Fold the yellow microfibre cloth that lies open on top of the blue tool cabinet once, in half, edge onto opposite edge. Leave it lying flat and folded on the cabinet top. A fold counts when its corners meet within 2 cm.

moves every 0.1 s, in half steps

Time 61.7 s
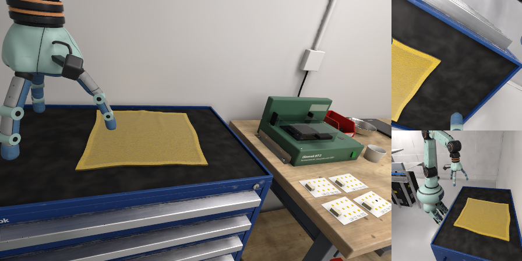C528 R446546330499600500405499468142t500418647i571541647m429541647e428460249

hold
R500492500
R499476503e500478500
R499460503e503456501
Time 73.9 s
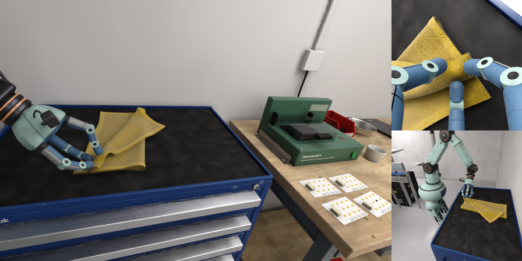C528 R449578350572568517443571458030t500476647i519511646m480511646e414467288

R475470500501502502500i506503500m495503500
R474444517510510511500t500499500i501501500m499501500
R483428537518518522500t500501500
R510438562525526530500
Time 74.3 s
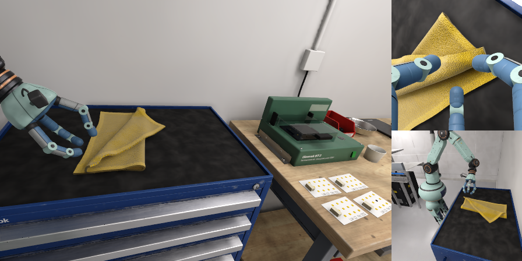C528 R443567354567572516435568467041t500471647i525514646m475514646e415463283

R534458579528532535500
R548474587528534535500
R552480588526536536500
R556488587525536538500
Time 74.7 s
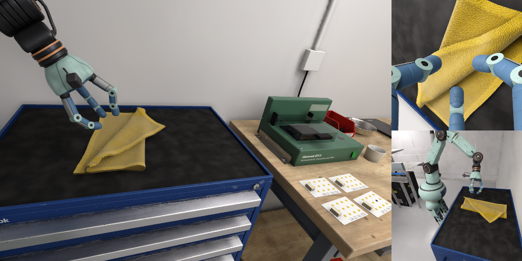C528 R451560372550585517414551499040t500472646i524514646m476514646e423465287

R557494584523538537500
R558500586521538537500
R558508586519540538500
R560516586516542537500
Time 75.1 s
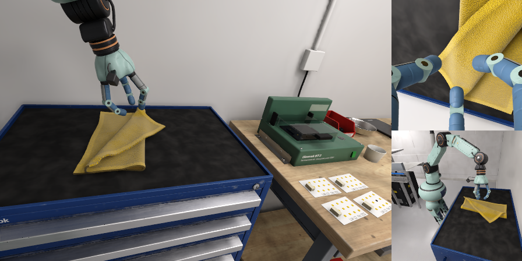C528 R463560391529594518408523531040t500472646i524514646m476514646e434476298

R557526584514540535500
R550538574511536532500
R541546560506530525500
R536550551505526522500
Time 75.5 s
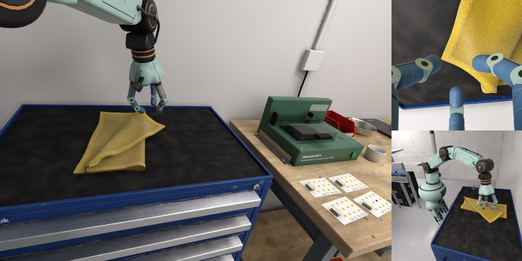C528 R473567407511598519417499556040t500472646i524514646m476514646e446500312

R527556537505516515500
R515556520503510509500
R507534508
R501512504
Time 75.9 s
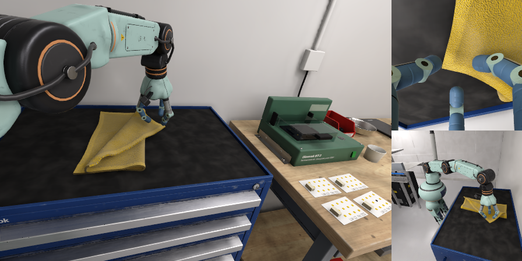C528 R476578413505598519423492563040t500472646i524514646m476514646e451520317

hold
hold
hold
hold
R498502501502500499500
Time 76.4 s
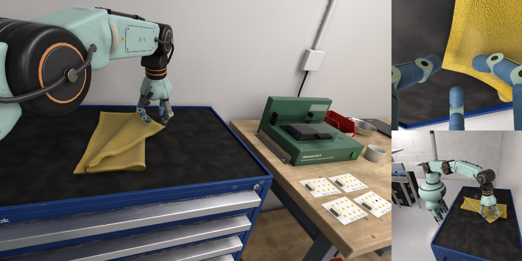C528 R476578413505598519423492563040t500472646i524514646m476514646e451520317

R498506501502502499500
R498510501
R499512503503502501500
R497512503503504501500
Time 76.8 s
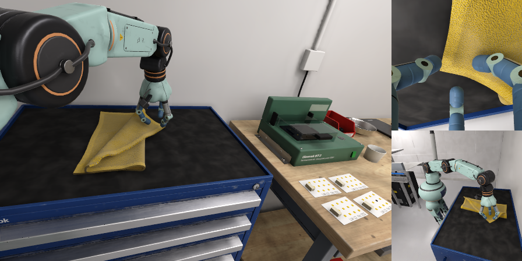C528 R476580413505598521424490564040t500472646i524514646m476514646e450517316

R498510501
R497512499
R500512500
R500510500
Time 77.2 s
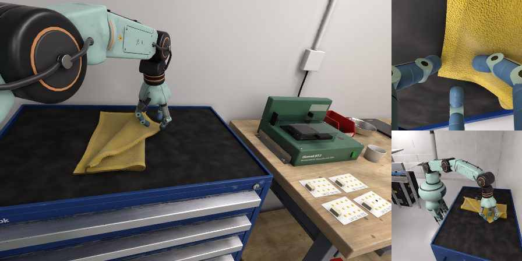C528 R475582413505598521425490565040t500472646i524514646m476514646e450517316

R500512500
R500510500
R500510500
R501498502i501500501
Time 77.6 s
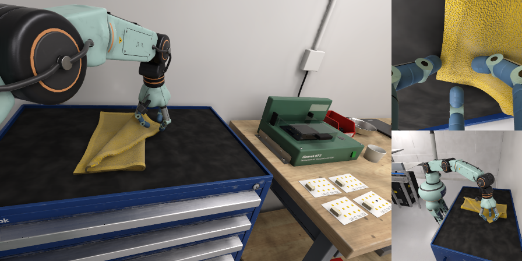C528 R475583413505598521425490565039t500472646i523514645m476514646e450517316

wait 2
Ri501500501
hold
Ri502500501
R500502500t500505500i496498500m504498500
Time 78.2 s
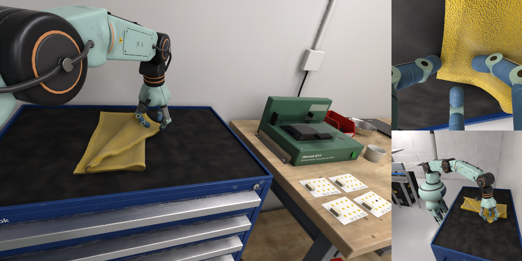C528 R475583413505598521425490565040t500472646i524514647m476514646e450517316

R500504500
R501506502t500505500i496497500m504498500
Rt500505500i496497500m504498500
Rt500505500m504498500
